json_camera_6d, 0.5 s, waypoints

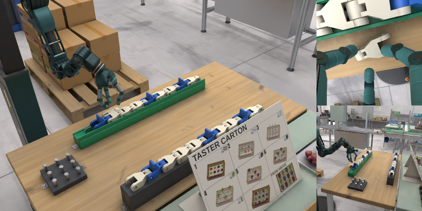R -210 -12 1452, 16 88 45, -98 8 19, 44, tips 0 -30 153, 26 15 153, -26 15 153. Base. Camera 921, -4 -80 -59
{"arm": {"position": [-0.210, -0.012, 1.452], "rotation": [-0.128, 0.475, -0.871, -0.979, 0.081, 0.188], "gripper": 0.044, "thumb": [0.000, -0.030, 0.153], "index": [0.026, 0.015, 0.153], "middle": [-0.026, 0.015, 0.153]}, "base": [0.000, 0.000, 0.000]}

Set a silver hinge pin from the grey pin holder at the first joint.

{"arm": {"position": [-0.215, 0.024, 1.485], "rotation": [-0.151, 0.494, -0.856, -0.982, 0.028, 0.189], "gripper": 0.044, "thumb": [0.000, -0.030, 0.153], "index": [0.026, 0.015, 0.153], "middle": [-0.026, 0.015, 0.153]}, "base": [0.000, 0.000, 0.000]}
